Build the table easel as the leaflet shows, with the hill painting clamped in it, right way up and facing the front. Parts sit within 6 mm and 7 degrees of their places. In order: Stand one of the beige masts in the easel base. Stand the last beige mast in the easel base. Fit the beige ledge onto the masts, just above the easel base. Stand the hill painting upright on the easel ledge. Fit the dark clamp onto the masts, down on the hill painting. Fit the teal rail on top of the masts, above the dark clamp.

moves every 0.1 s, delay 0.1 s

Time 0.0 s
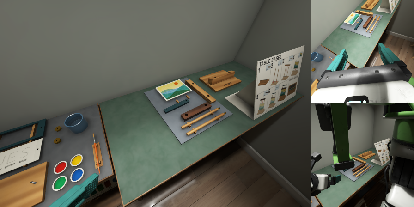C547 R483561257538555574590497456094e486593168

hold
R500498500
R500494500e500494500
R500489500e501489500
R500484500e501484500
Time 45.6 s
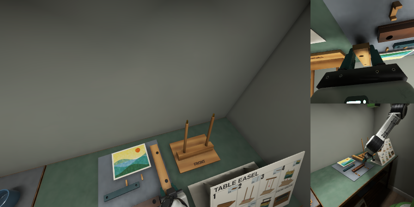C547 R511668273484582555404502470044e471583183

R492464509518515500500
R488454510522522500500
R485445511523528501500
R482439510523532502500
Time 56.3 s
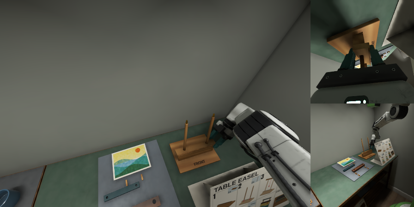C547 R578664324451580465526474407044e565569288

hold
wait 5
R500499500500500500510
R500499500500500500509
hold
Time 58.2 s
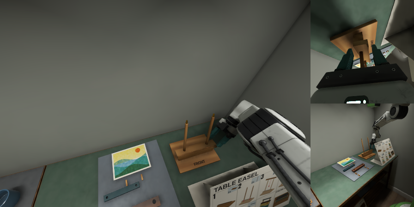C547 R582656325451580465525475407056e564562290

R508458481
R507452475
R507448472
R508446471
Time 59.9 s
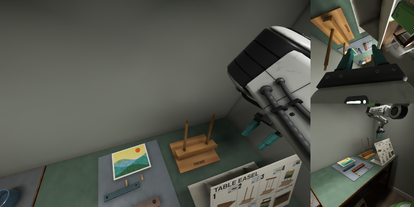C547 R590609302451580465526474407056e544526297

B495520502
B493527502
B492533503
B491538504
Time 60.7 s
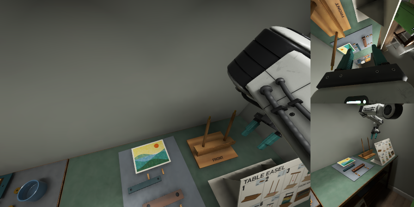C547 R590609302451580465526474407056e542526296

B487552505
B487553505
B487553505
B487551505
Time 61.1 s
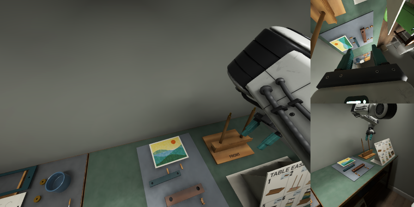C547 R590609302451580465526474407056e542526297

B488548505
B489544505
B490540504
B491535503
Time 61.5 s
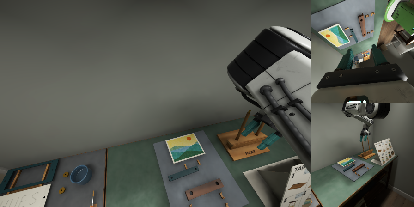C547 R590609302451580465526474407056e543526297

B493530503
B494524503
B496517502
B498510501
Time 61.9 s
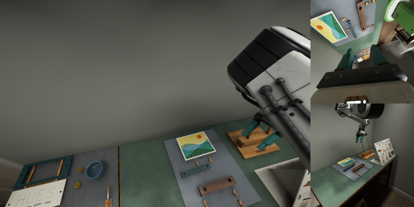C547 R590609302451580465526474407056e545526297

B499504500
hold
hold
hold
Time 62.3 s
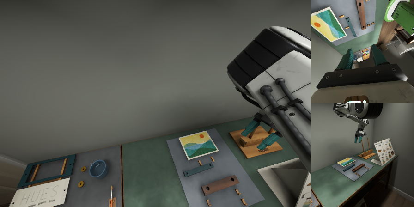C547 R590609302451580465526474407056e545526297

hold
R500500499500499500500
R502503499500495497500
R505506498500490494500
R508513497500483490500
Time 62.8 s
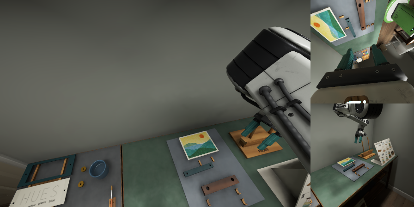C547 R591610302455581462529474408056e543527297

R510519497500477486500
R509524499500473483500
R507527502501472482500
R504529505501471482500
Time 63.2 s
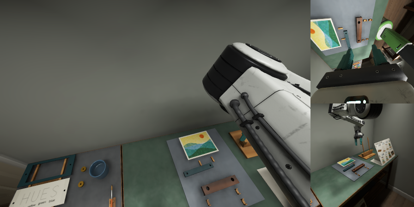C547 R595619301488587452553465422056e528535295

R500529509500470482500
R495529513500470482500
R492529516501471482500
R488529519501471482500
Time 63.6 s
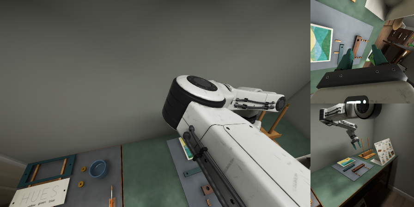C547 R594632306531585457570449450056e507549287

R484528522500471482500
R479528525500471482500
R475529527501470482500
R471530528501470482500
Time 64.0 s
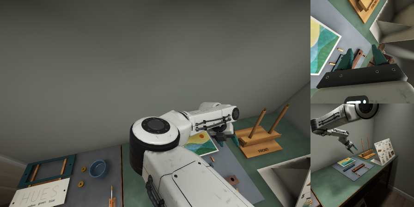C547 R587644316566572479569430480056e491567271

R468530529501471483500
R469529527500474484500
R472527522500477486500
R480523514500482490500
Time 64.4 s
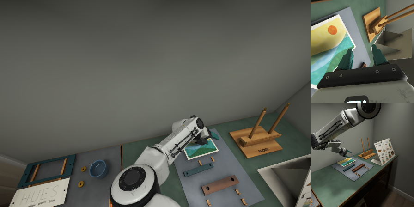C547 R574657328584552510552415505056e489587253

R488516507501489494500
R495509502501495497500
hold
hold
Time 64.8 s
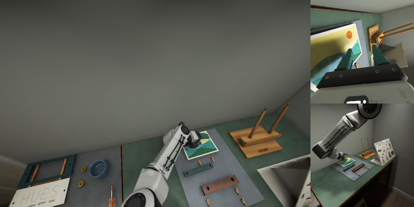C547 R569663330586545523544411512056e491593248

hold
hold
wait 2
R499506499
R497512499499500500500
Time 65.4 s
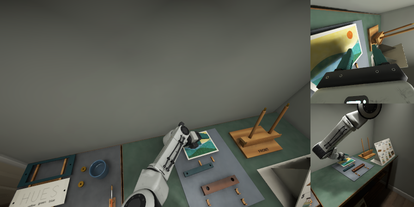C547 R569663330586545523544411511056e491593248

R495512498
R493508498
R490504497
R485501496
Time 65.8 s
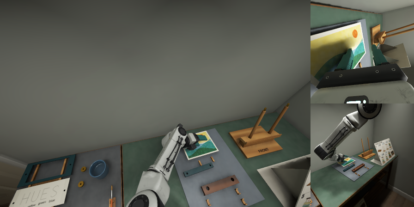C547 R566667330586545523544411512055e493595247

R482501495
R482501495
R482501495
R483501495
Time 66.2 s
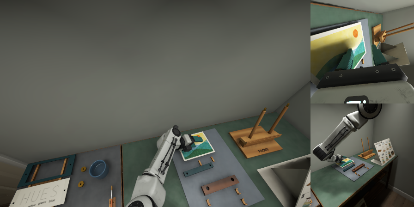C547 R559667328586545523544411512055e490594244

R487497496
R490493497
R486492496
R478494494
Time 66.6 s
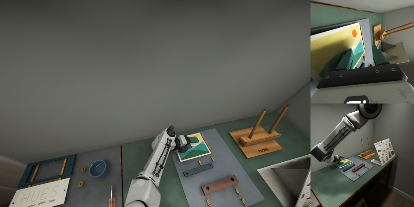C547 R554665326586545523544411512056e486593241

R468496492e490498486
R462498490
R460498489
R462498489
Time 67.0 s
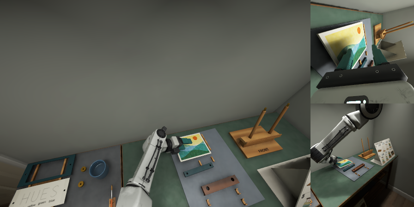C547 R539664322586546523544411512056e482591236

R470499492
R481499495
R491499497
hold
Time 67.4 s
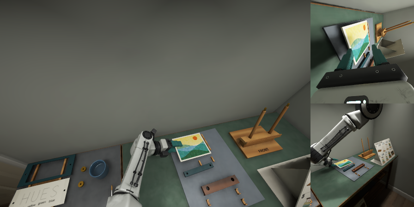C547 R528664319586545523544411512056e480590234

hold
hold
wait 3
R501507501501500499500
R502514501501499497500
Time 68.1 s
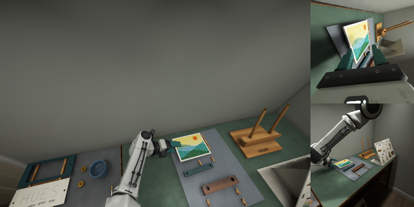C547 R528665319586545523543411512056e481591234

R503515501501499496500
R503511501502500496500
R504506501502500497500
R506503501501500497500
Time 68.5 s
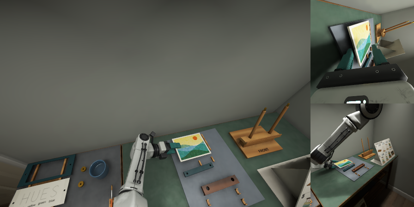C547 R529670320589539525538408510056e486595237

R507501502
R508500502500500498500
R508499502500500497500
R508499502
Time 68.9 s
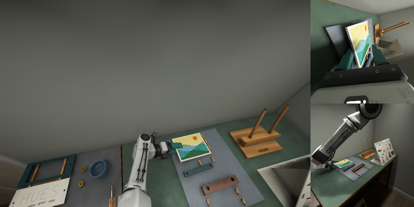C547 R533670321590536525535407510056e489596239

R506498502501500499500
R504495501
R503490501
R503485501
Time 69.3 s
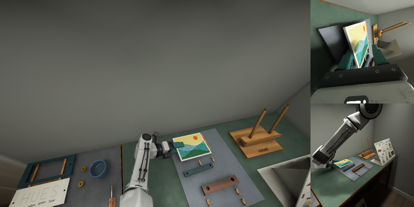C547 R535668321590535525534406509056e488596238

R502483500
R502485500500500499500
R502491500
hold
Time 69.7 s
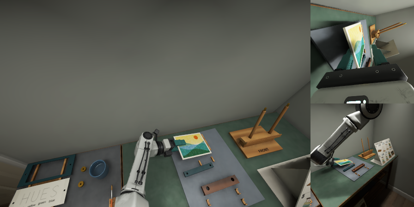C547 R536662322591534525533406509056e485594235

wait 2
R500499500500500500460
R500499500500500500460
R500500500500500500460
hold
R500500500500500500460
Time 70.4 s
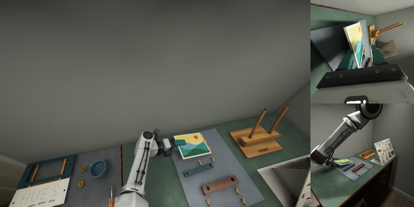C547 R536662322591534525533406509044e485594235

R500499500500500500460
hold
hold
hold
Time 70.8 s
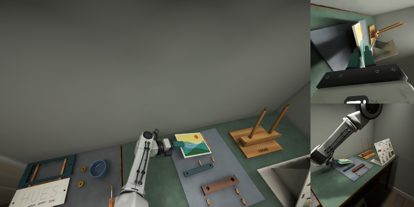C547 R536662322591534525533406509008e485594235

hold
hold
hold
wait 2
R500489500
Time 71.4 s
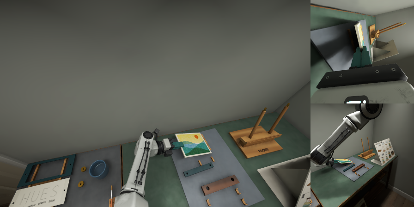C547 R535662322590535525533406509005e485594235

R501478499501500500500
R503471497503501499500
R509470495507503499500
R523474490516506499500
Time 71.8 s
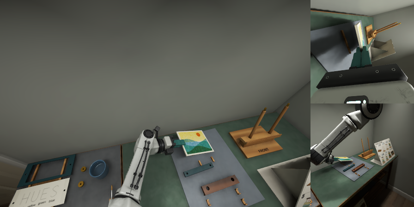C547 R537651321591533525534406504005e479591230

R538481485525508499500
R551487483530509499500
R558490485532509499500
R562493487532509499500e531529488
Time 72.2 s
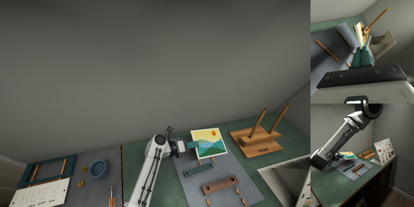C547 R557645314594523525531413461005e485599222

R563495490530508499500e535529493
R563496494529506499500
R563496498528504498500
R563496502527503498500
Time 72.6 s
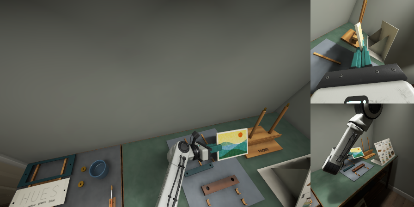C547 R584643312597511523525438425005e500611221

R563495505525503499500
R562495509523502499500
R560494513520501499500
R556495515513501499500
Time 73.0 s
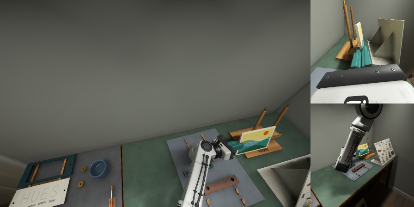C547 R611641315598502521521467408005e518617228

R551496518508500499500
R546496522
R542496526501499500500
R532497525
